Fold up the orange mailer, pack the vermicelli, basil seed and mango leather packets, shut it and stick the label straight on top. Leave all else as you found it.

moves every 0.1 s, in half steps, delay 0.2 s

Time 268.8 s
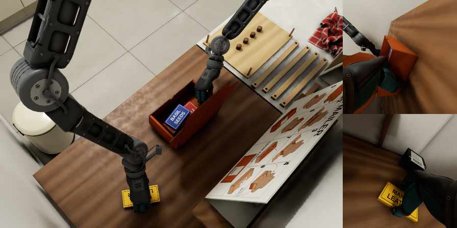C565 R487771298500600500518500402053t515512624i521580625m504580625r487580622e435647333 L548770391534582454579503562003t513456622i521437624m504438624r487438621e601671475

R514400525521492503500
R522416558513486503500e463442484
R525428576507484502500
R519436578504484501500
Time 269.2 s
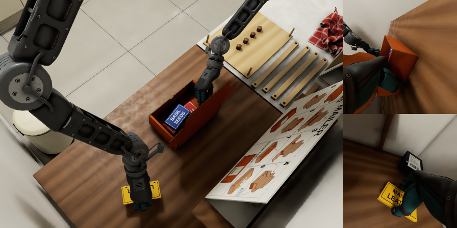C565 R489756302497599512521512403053t515512624i521580625m504580625r487580622e427635329 L548770391534582454579503562003t513456622i521437624m504438624r487438621e601671475

R495452581502482501500
R474466580502482500500
R452482580502482500500
R445490577502482500500
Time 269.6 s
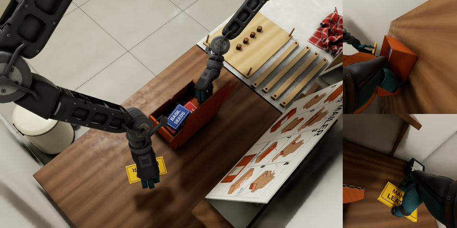C565 R490744319494599514533515407053t515512624i521580625m504580625r487580622e419629331 L548770391534582454579503562003t513456622i521437624m504438624r487438621e601671475

R459498578500482502500e475486516
R488500577500484502500e494502508
R525500576502484500500e513522501
R552500578502484500500e528538495
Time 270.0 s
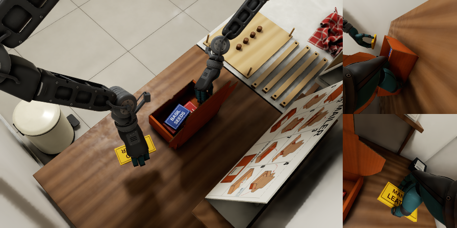C565 R482742337492599513545515412053t515512624i521580625m504580625r487580622e413626335 L548770391534582454579503562003t513456622i521437624m504438624r487438621e601670475

R574500577502482500500e545552491
R581500579502482501500e555558491
R583500577502482501500e561562495
R585500578500482502500e568564500
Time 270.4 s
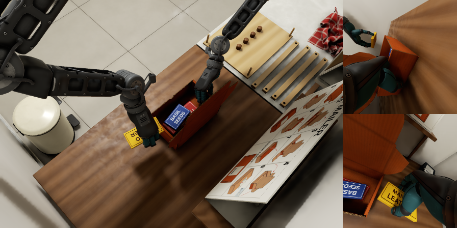C565 R495743353491599513556516419053t515512624i521580625m504580625r487580622e421635333 L548770391534582454579503562003t513456622i521437624m504438624r487438621e601671475

R585502578500482500500e573564503
R583504577500484500500m500495499r501497499e574560509
R567520564497486497500e566556517
R552540551492490492500e554554526
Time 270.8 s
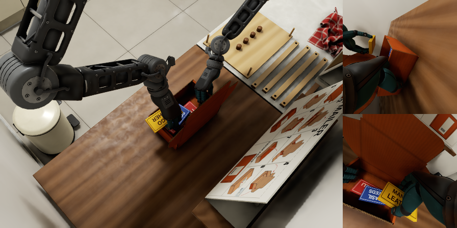C565 R512743368488599512565517426053t515511624i521580625m504580625r487580622e436648334 L548770391534582454579503562003t513456622i521437624m504438624r487438621e601671475

R526570531486494485500e536552539
R510588514483498481500e524548546 Lm501509497
R497580505486500487500e516534539
R498556500492500494500t499512499i499493499m500496499r500499500e512522526
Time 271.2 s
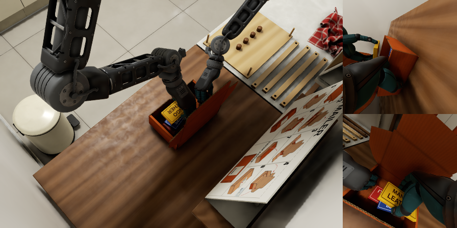C565 R519754375495600505570507429053t515512624i521580625m504580625r488579621e444659341 L549770391534582454579503562003t513456622i521437624m504438624r487438621e601671475

R500526498497500497500t500504500i500498500m500499500
Rt500499500i500501500m500501500r500501500
Rt500497500i500503500m500503500r500504500
Rt500495500i500505500m500505500r500506500
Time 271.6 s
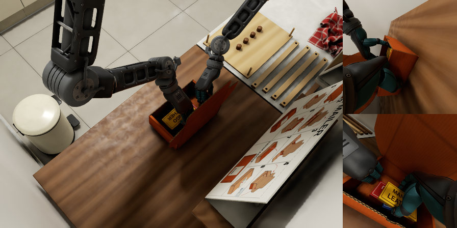C565 R519764375500600500570500429055t515511624i521580625m504581626r488579621e446662345 L549770391534582454578503562003t513456622i521437624m504438624r487438621e601670475

Rt500494500i500507500m500506500r500508500
Rt500497500i500505500
hold
Rt500501500
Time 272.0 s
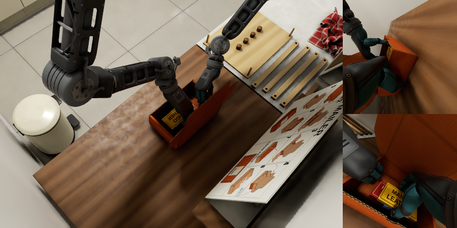C565 R519763375500600500570500429066t515505624i521586626m504586626r488586621e446662345 L549770391534582454578503562003t513456622i521437624m504438624r487438621e601670475

hold
hold
R500458500 Lt504469482i499516494r501504499
R498416500500500498500t500506500i500494500m500494500r499493501e471470472 L500506500t503471484i499515495m500508497
R495396497500498490500t500512500i500488500m500488500r499487501e457460469 Lt503472485
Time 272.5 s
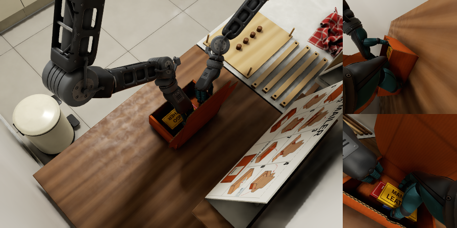C565 R519758375500600500570500429067t515506624i521587625m504587626r488587621e445661344 L549770391534582454578503562003t513456622i521437624m504438624r488438621e601670475

R493402496497498480500t500512500i500488500m500488500e451458475 L500508502t503473485i499514495
R488408493495498472500t500504500i500498500m500499500r500496500e442456483 Lt503474486m501507497r500504499
R486412493494498466500t501513498i500494499m500497499r500498499e440456490 Li500513496
R485412491493498465500t500501500i500497500e438454492 Lt503475487
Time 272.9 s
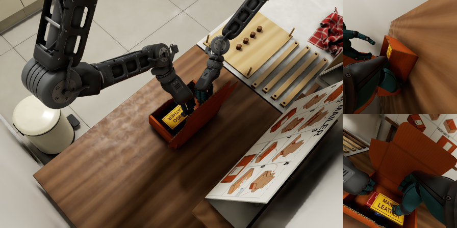C565 R519740374512599498570490429045t515517624i521576626m504576626r487576622e435653339 L548770391533582454578503562003t513456622i520437624m504438624r488438621e601670475

R489412490495498464500t501512498i500490499m500493499e443452495 Lm500507498
R497410488496498468500t499498500i500501500m500501500e451452493
R505408486496496476500t499497500m500500501e461454491
R515404486497496486500t499494501e470458489
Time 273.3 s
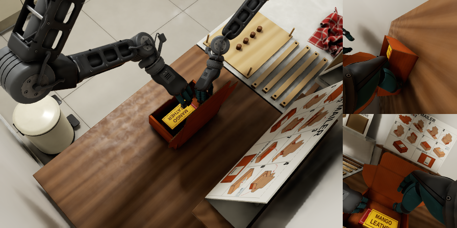C565 R517722372535594495566471431031t516525623i521570625m504573625r487575621e424643337 L548770391533582454578503562004t513456622i521437624m504437624r487438621e601670475

R523402484498498492500e480462486
R535414475 L500508502
R543434467
R549472457
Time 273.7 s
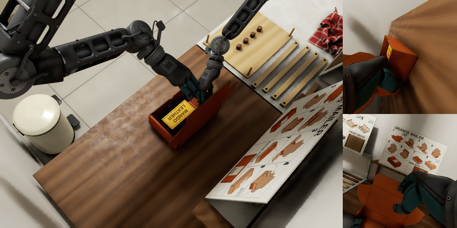C565 R524701367541591494565466432040t515519624i521574625m504574626r487575621e420635335 L548770391533582453578503562004t513456622i521437624m504437624r487438621e601671475

R548510453
R538540462
R523550478e527516491
R508538492
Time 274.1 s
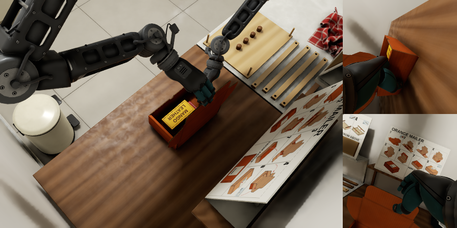C565 R532702359541591494565466433040t515519624i521574625m504574626r487575621e424636331 L548770391533582453578503562004t513456622i521437624m504437624r487438621e601671475

hold
Lt504476488i499512496
R500500500t500505500i500496500m500494499r500496500
hold
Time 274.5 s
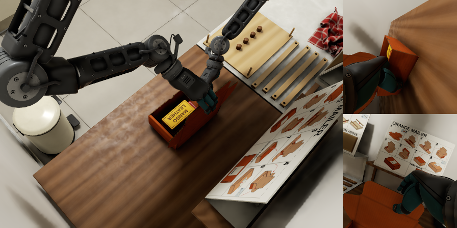C565 R533707358541591494565466433040t515519624i521574625m504574626r487575621e427638331 L548770391533582453579503562004t513456622i520437624m504437624r487438622e601670475

Rt500505500i500496500m500494500r500496500
Rt500504500i500496500m500496500r500496500
Rt500504500i500496500m500496500r500496500
Ri500496500m500495500r500496500
